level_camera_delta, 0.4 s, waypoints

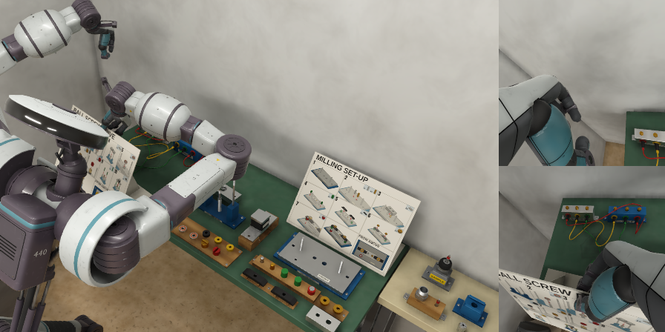R -492 1080 1487, -71 70 -3, 52 56 65, 0, tips 21 49 153, 29 65 153, 5 66 154. L -526 919 1807, 1 100 1, -3 1 -100, 16, tips 24 -33 133, 25 -84 135, 9 -54 93. Base. Camera 2150, 4 63 77, 100 -6 0

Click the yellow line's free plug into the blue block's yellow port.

R503509506498500501500t508544475i500474486m502484491 L500500500t500500500i500499500m500500500 B500500500
